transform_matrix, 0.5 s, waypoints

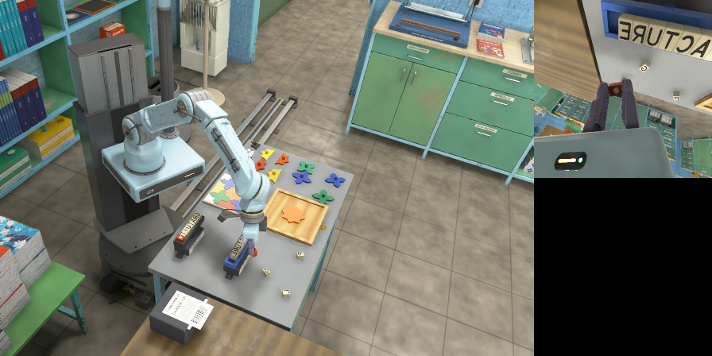R 757 -21 124, 33 -18 -93, -64 68 -36, 19. Base. Camera 1369 -629 1140, -53 54 -65, 64 76 11
matrix: -0.691 -0.641 0.334 0.757 -0.714 0.678 -0.176 -0.021 -0.114 -0.360 -0.926 0.124; gripper: 0.019
base: 0.000 0.000 0.000

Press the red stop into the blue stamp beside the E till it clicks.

matrix: 0.092 -0.962 0.258 0.736 -0.923 -0.180 -0.341 -0.066 0.374 -0.206 -0.904 0.120; gripper: 0.000
